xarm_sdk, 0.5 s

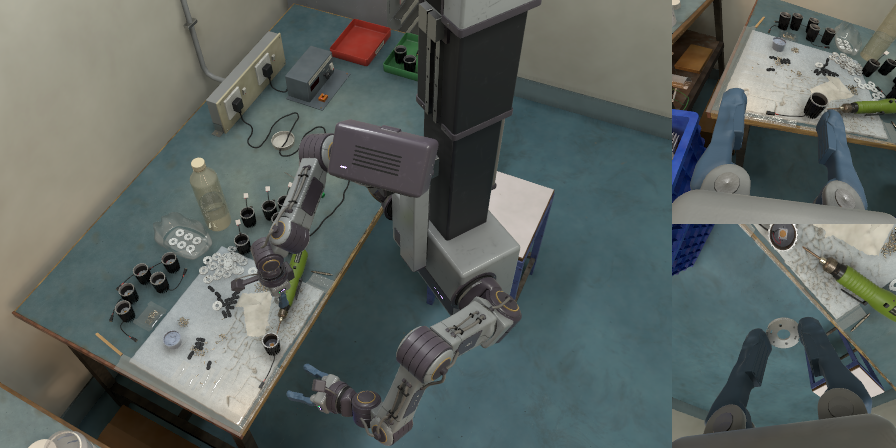R 414 -106 242, 0 0 -100, 8 -100 0, 23. L 460 99 198, 51 -82 -26, -85 -53 0, 57. Base. Camera 589 766 1632, -22 -57 -79, -88 46 -8
right.set_servo_cartesian([414.1, -105.7, 242.2, 179.8, 0.2, 4.4])
right.set_gripper_position(271)
left.set_servo_cartesian([460.4, 98.9, 198.3, 179.8, -74.9, -57.6])
left.set_gripper_position(673)
base.move(0.0, 0.0, 0.0)

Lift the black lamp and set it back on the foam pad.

right.set_servo_cartesian([417.9, -103.0, 242.4, 179.8, 0.1, -5.0])
right.set_gripper_position(216)
left.set_servo_cartesian([442.5, 16.0, 137.6, 179.6, -74.9, -57.3])
base.move(-0.1, -0.1, 0.0)
